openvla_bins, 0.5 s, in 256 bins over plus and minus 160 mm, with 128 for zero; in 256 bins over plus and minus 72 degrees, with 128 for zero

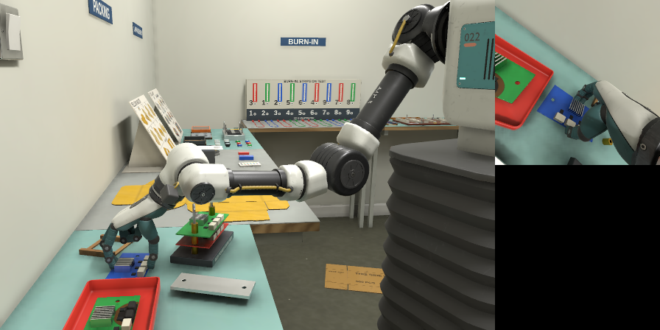R -227 189 841, -6 97 23, -100 -5 -2, 55, tips 15 11 125, 23 81 125, 6 81 125, -10 40 62, -21 39 56. Base. Camera 1190, 0 -97 -22

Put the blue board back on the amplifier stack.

135 66 119 128 134 130 108 128 128 128 128 128 128 128 128 128 128 129 126 127 129 126 128 128 128
